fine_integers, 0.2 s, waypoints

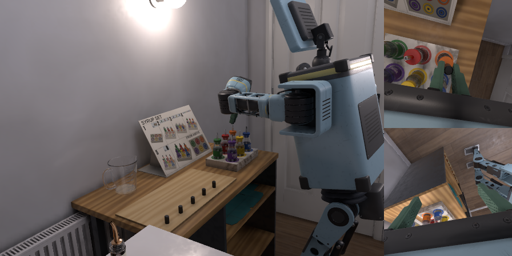R 312 -394 1095, 2 25 -97, -100 8 0, 110. L 537 -89 1056, 32 3 -95, 13 -99 1, 15. Base. Camera -428 1278 1470, 66 -71 -26, -74 -67 -5
31242,-39358,109538,-19927,21645,2585,11000,53676,-8867,105603,-30798,-2049,-5176,1506,0,0,0

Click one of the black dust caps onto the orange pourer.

31270,-39302,109621,-19862,21651,2614,11000,53825,-8733,105003,-30851,-2026,-5216,0,-3,36,1
